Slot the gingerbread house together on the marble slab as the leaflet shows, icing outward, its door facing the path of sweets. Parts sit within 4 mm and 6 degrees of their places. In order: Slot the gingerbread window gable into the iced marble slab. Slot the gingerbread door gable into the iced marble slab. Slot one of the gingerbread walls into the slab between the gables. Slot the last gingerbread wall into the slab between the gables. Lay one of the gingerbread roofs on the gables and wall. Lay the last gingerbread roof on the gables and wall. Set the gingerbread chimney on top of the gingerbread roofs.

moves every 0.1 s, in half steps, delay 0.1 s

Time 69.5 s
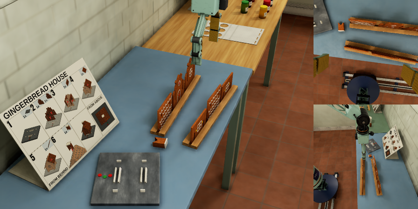C536 R543664555500600500539500592176e636514525

hold
B500496500
B500486500
B500473500
B500459500
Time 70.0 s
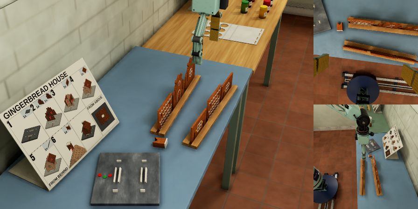C536 R546664562500600500539499592176e638514529

B500449500
B500442500
B500439500
B501439500
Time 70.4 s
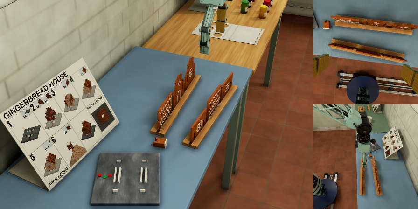C536 R554664581500600500539500592176e647514550

B501444500
B500452500
B500463500
B500476500
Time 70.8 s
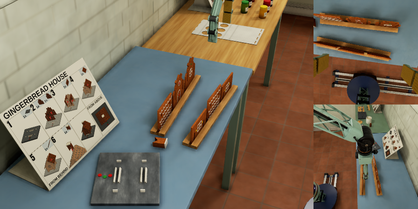C536 R563664601500600499539501592176e655514569

B500490500
hold
hold
hold
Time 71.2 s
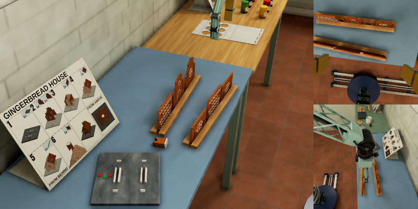C536 R563664602500600500539500592176e656514571

hold
hold
hold
R493510507500500500460
R484522519500500500460
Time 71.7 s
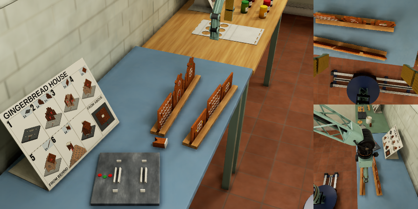C536 R563665602500600500539500592176e656514572

R469542537500500500460
R457558554500500500460
R448572568500498500460
R443578573500498502460
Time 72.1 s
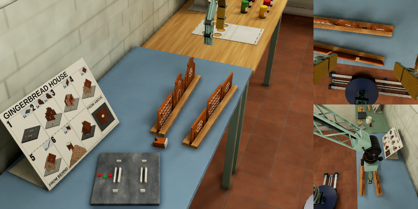C536 R555675612501600499539500592136e644522579

R441578573502498502466
R441580573
R442584569
R448582564504498504500
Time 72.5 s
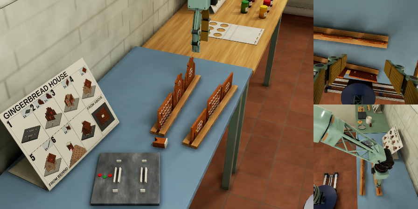C536 R543692626502600498538501593102e628537591

R462570547
R475554528
R491536511
R498522504
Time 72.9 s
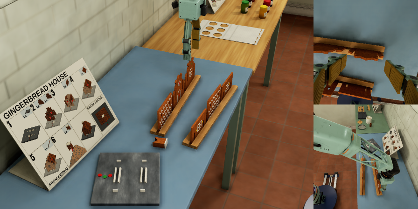C536 R537705633502600499537500593102e620546596

hold
hold
hold
hold
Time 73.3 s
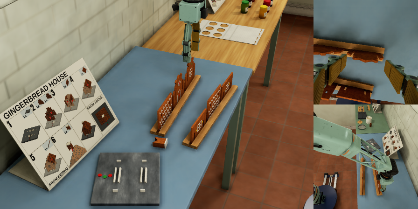C536 R537705633500600500537500593102e620546596

R500510500
R500520500
R498536498
R498544498
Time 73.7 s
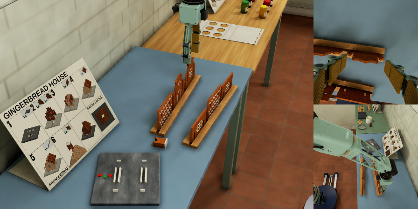C536 R537710633501600500537500593102e619548597

R498546500
R498542500500500502500
R500530500
R500520500
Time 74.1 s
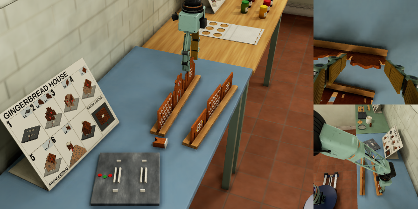C536 R537717633500600500537500593102e615552598

hold
hold
hold
R500500500
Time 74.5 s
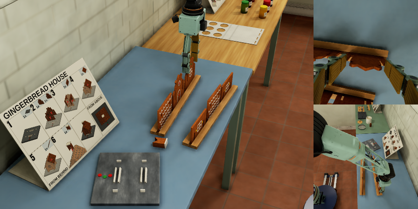C536 R537718633500600500537500593102e615552598

R500502500500500500477
hold
R500500500
hold
hold
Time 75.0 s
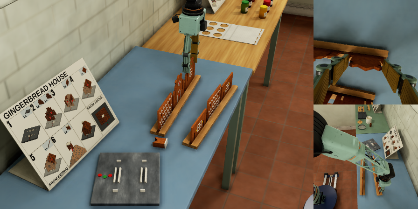C536 R537719633500600500537500593081e615552598

hold
R500496500
R500484500
R500464500
R500434500
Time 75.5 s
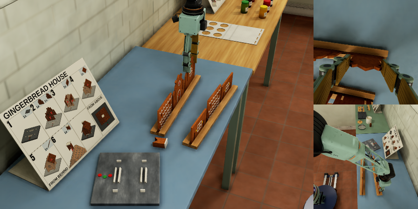C536 R537717633500600500537500593081e616551598

R500412500
R500416500
R500440500
R500472500
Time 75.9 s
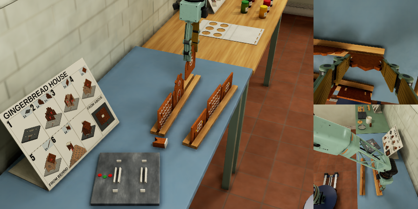C536 R537701633499600500537500593081e623543595

R500490500
hold
hold
R503488490
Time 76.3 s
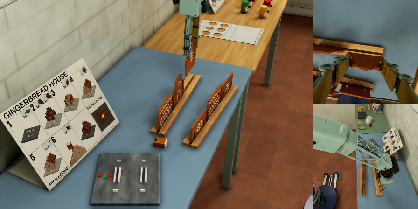C536 R537699633500600500537500593081e623543595

R508472479
R520444458
R527424440500498500500
R529408422500496500500
